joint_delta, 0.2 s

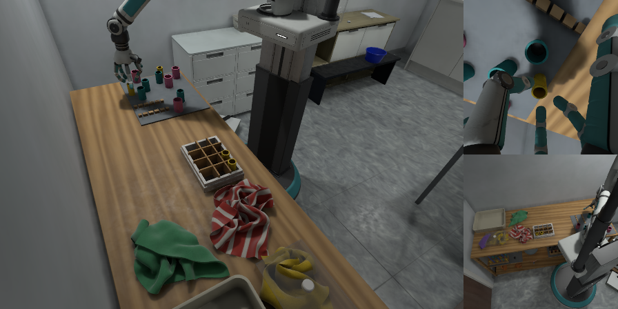R joints 46 75 58 0 47 -5, 525 -486 104, 0 1 -100, 75 -67 0, 43, tips 0 -30 147, 111 -36 131, 17 24 146, -17 24 146, -112 -36 129. Torso joints 867. Base. Camera 1054 738 769, -54 -50 -68, -71 70 5

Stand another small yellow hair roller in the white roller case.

R507533453497510494501i501500499m500501500r500500500l500500500 B500500500
